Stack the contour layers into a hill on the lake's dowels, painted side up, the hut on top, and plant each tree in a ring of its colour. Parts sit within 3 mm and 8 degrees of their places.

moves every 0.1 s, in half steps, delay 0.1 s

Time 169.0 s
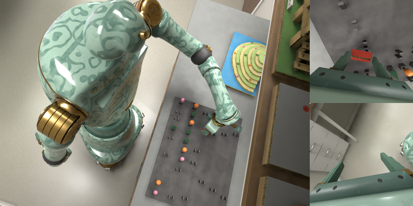C569 R388855332443553563581547535110e431756287 L594769323499600501433500425067e577724392

hold
L500498500500500500488
hold
hold
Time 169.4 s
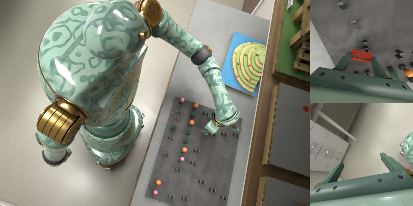C569 R388855332443553563581547535110e431756287 L594769323499600501433500425057e577724392

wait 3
L499490501
L499478501
L500464500
L501458501499502499500
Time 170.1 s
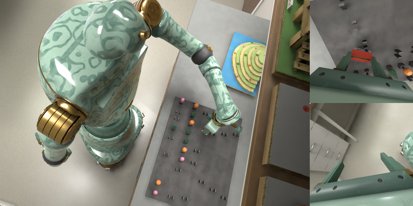C569 R388855332443553563581547535110e431756287 L594766324499600501433500425057e578722392

L511460502493508490500e506494514
L523468508485514484500
L538474521483522477500
L548476533482528472500
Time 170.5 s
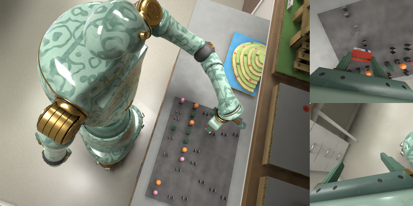C569 R388856332443553563581547535110e431756287 L597759324507600494428501430057e579722398

L547484546483534474500
L540492556485538475500
L535498562489540479500
L530498565494542480500
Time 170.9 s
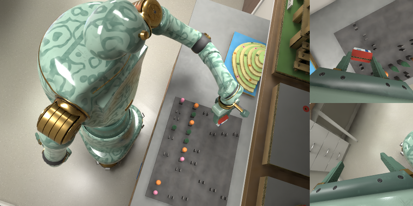C569 R388856332443553563581547535110e431756287 L608756336521595477412509453057e576726415

L527496565498544485500
L524494568504548487500
L521496571510548493500
L517498573517548496500e493478546
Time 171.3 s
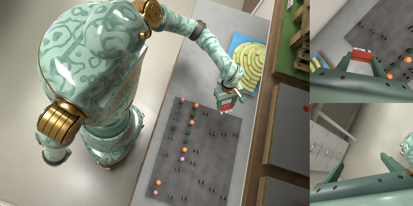C569 R388855332443553563581547535110e431756287 L612755349521593471403516481057e573724430

L517496573520548499500e499476534
L516494574524550500500
L513490577526548502500
L512486576524546503500
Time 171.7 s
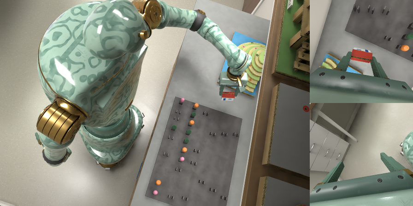C569 R388855333443553563581547535110e431756288 L616755364512597479403516518057e573718437

L512484579523546505500
L512482579524546506500
L510482569521540506500
L508486559517532505500
